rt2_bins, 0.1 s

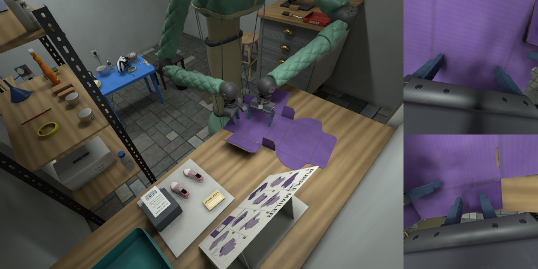R 549 -303 34, 6 15 -99, 49 -87 -10, 36. L 605 -189 16, 10 -18 -98, -87 -49 0, 109. Base. Camera 1234 -706 860, -63 18 -76, 41 90 -13

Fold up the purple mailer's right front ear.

0 127 129 126 128 128 128 171 127 128 129 128 128 128 1 128 128 128
